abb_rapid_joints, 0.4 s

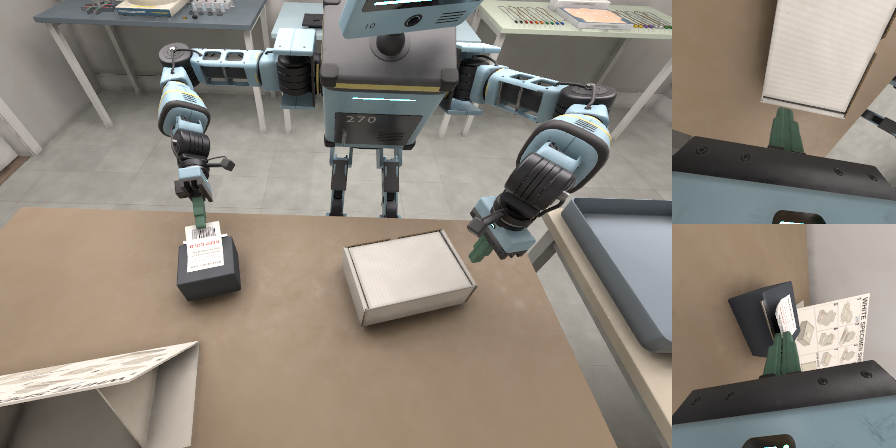R joints 118 98 -99 123 51 -15 -55, 525 -433 103, 87 26 -42, 40 12 91, 0. L joints 138 29 -100 74 107 -88 -30, 616 173 140, -1 -9 -100, -96 -27 4, 0. Torso joints 308. Base. Camera 999 -125 667, -65 1 -76, -2 100 3
T_ROB_R: MoveAbsJ [117.7,98.5,-98.6,122.7,50.6,-14.6,-55.1], vmax, fine, tool0;
T_ROB_R: g_MoveTo 0.0;
T_ROB_L: MoveAbsJ [138.2,28.5,-100.0,73.7,107.4,-87.8,-30.4], vmax, fine, tool0;
T_ROB_L: g_MoveTo 0.0;
Set_torso [308.4];
Set_base [0.0,0.0,0.0];

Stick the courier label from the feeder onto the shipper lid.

T_ROB_R: MoveAbsJ [117.2,96.6,-89.3,122.0,64.3,-21.7,-64.5], vmax, fine, tool0;
T_ROB_R: g_MoveTo 0.1;
T_ROB_L: MoveAbsJ [138.2,28.5,-100.0,73.6,107.5,-87.8,-30.4], vmax, fine, tool0;
